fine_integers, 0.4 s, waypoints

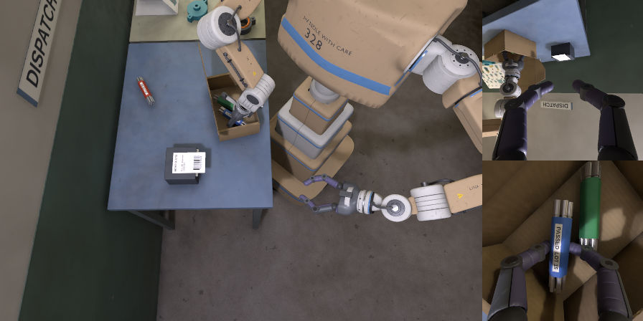R 334 -187 27, 3 -34 -94, -99 -16 2, 20, tips 0 -23 147, 0 14 143. L 442 202 231, 34 -82 -45, 93 37 0, 28, tips 0 23 146, 0 -22 146. Base. Camera 705 216 1101, -23 -23 -95, -66 75 -3
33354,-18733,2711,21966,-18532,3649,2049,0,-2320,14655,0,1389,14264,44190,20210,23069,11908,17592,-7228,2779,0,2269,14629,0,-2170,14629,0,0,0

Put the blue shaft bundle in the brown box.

33246,-18906,2351,21650,-17915,2556,545,0,467,13413,0,-1466,12888,44246,20161,23073,11916,17598,-7218,2785,0,2292,14635,0,-2204,14638,2,0,2
